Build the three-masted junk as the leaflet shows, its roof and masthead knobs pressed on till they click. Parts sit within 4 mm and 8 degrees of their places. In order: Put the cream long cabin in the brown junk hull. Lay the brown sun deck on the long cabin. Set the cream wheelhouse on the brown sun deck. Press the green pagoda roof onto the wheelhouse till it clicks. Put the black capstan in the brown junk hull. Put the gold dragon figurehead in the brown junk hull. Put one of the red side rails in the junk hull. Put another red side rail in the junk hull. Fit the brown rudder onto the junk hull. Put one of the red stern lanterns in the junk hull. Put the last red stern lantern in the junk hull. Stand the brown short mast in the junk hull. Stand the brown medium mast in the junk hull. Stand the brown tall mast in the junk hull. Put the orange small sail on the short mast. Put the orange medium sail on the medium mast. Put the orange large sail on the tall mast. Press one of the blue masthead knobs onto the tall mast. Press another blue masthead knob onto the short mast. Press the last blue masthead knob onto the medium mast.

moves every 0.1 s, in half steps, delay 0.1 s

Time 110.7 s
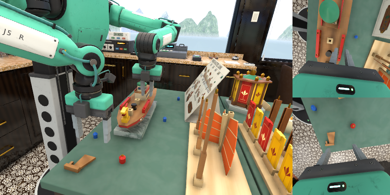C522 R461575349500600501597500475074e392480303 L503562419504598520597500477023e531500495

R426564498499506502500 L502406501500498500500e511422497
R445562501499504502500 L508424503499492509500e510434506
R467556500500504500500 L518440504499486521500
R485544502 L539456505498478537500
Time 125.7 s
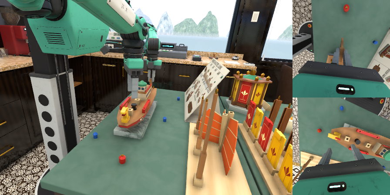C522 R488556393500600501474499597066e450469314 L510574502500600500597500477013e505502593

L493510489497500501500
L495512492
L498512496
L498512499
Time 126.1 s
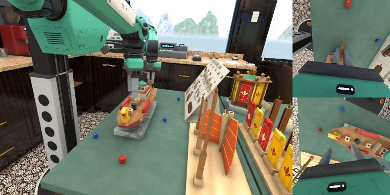C522 R488556393500600501474499597066e450469314 L509577500500600498597500477013e505504592

L497514501
L497516501
L498518499
L498512499
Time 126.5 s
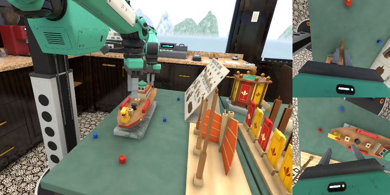C522 R488556393500600501474499597066e450469314 L509580500500600498597500477013e505505592

hold
hold
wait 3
L498498499500500500512
hold
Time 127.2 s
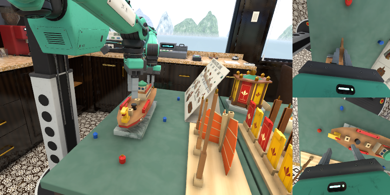C522 R488556393500600501474499597066e450469314 L509581500500600498597500477013e505506591

hold
hold
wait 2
L497488501
L497476501
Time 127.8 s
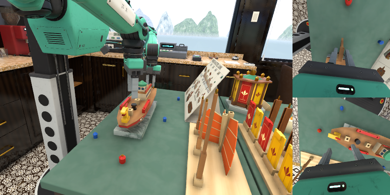C522 R488556393500600501474499597066e450469314 L509581500500600498597500477025e505506591

L500464504
L500460514500500500512e496472514
L504470538
L511486561
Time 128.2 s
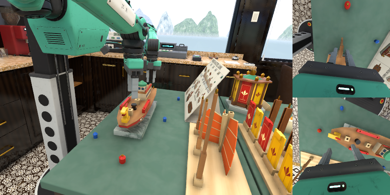C522 R488556393500600501474499597066e450469314 L510574502500600498597500477036e505503593

L516504588503498499500
L520520604
L519534606503498499500
L517544598503500499500
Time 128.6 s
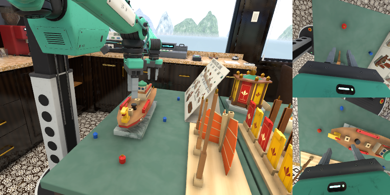C522 R488556393500600501474499597066e450469314 L514576521500600499597500478037e492495606

L515550578503500499500
L511550554503498499500
L505542529
L500532512501500498500
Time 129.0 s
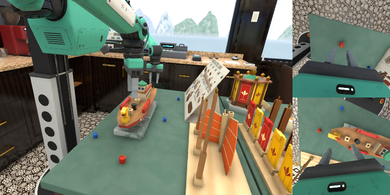C522 R488556393500600501474499597066e450469314 L517587536500600501598500479037e482492612

R498498499 L499524502
L498516499
L498508499
hold
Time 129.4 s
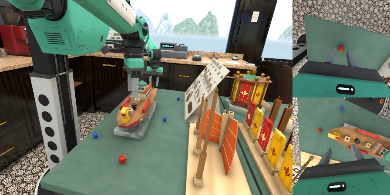C522 R488556393500600501474499597066e450469314 L517592537500600501598500478037e482493611

hold
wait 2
L497508498
L498520496
L498534496e520512487
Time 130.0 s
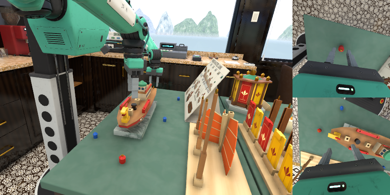C522 R488556393500600501474499597066e450469314 L517593537500600501598500478037e483494611

L499540497
L500530500
L497518501
L497508501
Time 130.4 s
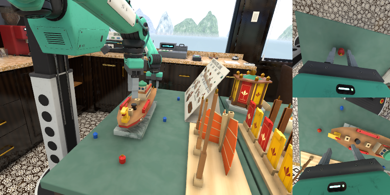C522 R488556393500600501474499597066e450469314 L517600536500600501598500478037e486497609

hold
hold
L498498499502502501463
hold
